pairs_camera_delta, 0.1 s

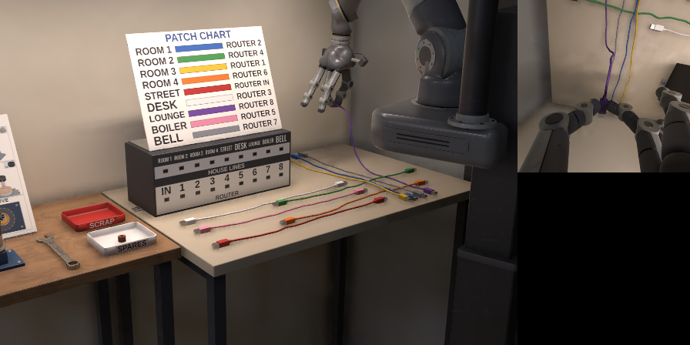R 239 -228 2071, -5 93 37, -72 22 -65, 8, tips 0 -17 175, 30 96 176, 0 14 177, -30 108 171. Base. Camera 604, 0 -96 -29

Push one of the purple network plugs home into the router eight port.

position x=+10 y=+9 z=-51 rotation rx=-0.6 ry=+0.2 rz=-0.2 grip=-8 thumb thumb_x=+0 thumb_y=+24 thumb_z=-12 index index_x=+0 index_y=-2 index_z=+1 middle middle_x=+0 middle_y=-37 middle_z=-21 ring ring_x=+0 ring_y=+0 ring_z=+0 | base forward=+0 left=+0 turn_left=+0.0
